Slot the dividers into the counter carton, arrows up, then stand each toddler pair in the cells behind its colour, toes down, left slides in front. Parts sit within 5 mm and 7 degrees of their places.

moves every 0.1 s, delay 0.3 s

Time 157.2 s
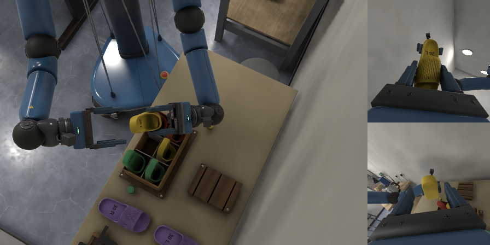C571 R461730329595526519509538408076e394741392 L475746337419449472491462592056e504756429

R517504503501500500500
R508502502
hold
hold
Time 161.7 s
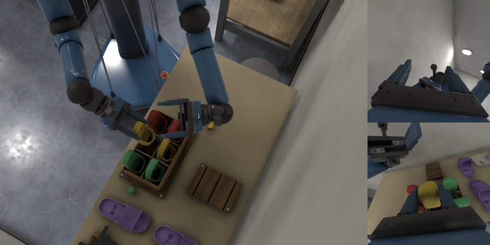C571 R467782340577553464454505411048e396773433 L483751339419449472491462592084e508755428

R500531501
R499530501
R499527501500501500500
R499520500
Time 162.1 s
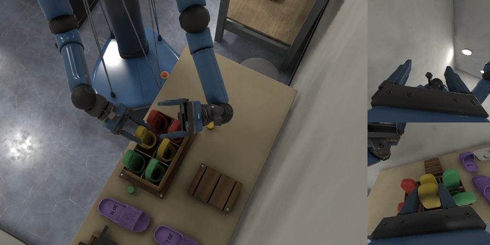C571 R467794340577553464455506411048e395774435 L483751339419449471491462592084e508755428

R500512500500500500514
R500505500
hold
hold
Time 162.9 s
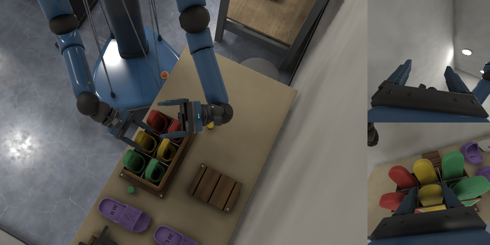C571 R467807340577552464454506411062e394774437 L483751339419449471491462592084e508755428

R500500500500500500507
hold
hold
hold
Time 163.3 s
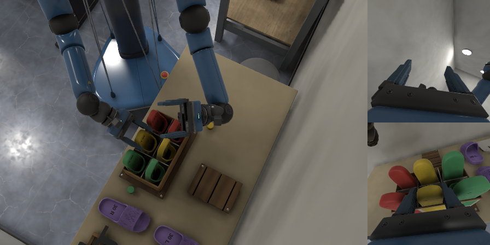C571 R467807340577553464454506411062e394774437 L483751339419449472491462592084e508755428

hold
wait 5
R496494503
R490488505500500500525
R483479508
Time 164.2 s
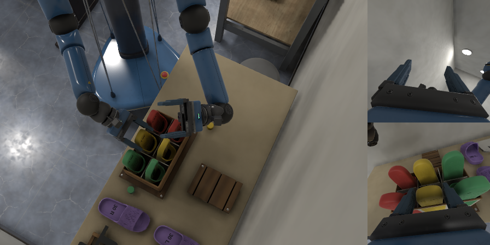C571 R467807340577553464454506411069e394774437 L483751339419449472491462592084e508755428

R477472511
R473468514
R472468515
R473469514
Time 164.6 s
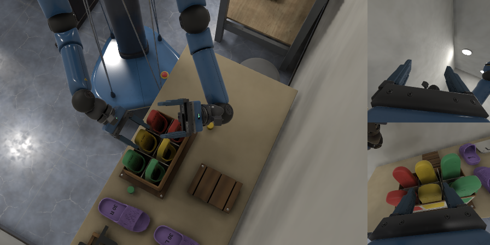C571 R463802342577553463454506411071e393775439 L483751339419449471491462592084e508755428

R475471513
R481478511
R488486507
R494493503
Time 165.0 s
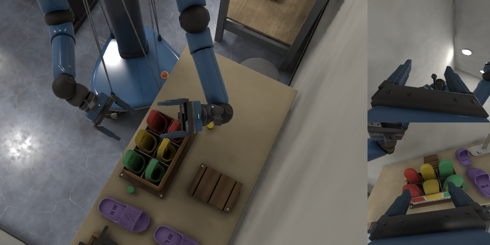C571 R451788348577553463454506412094e388777445 L483751339419449472491462592084e508755428

hold
hold
hold
hold
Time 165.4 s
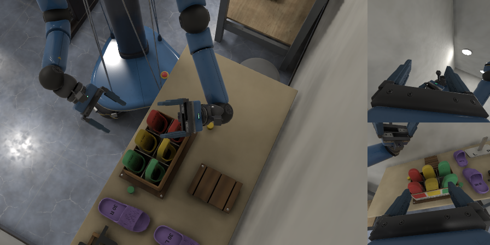C571 R445781351577553463454506411094e387778447 L483751339419449472491462592084e508755428

R500499500
hold
hold
hold
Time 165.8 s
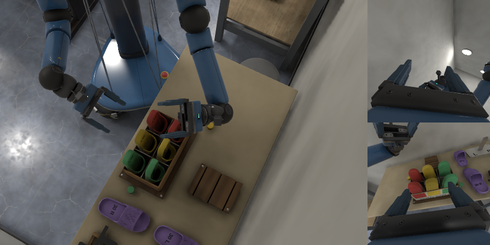C571 R445781351577553464454506411094e387778447 L483751339419449472491462592084e508755428

hold
hold
hold
hold
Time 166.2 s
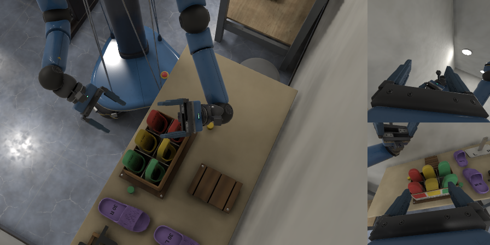C571 R445781351577553464454506411094e387778447 L483751339419449472491462592084e508755428

done
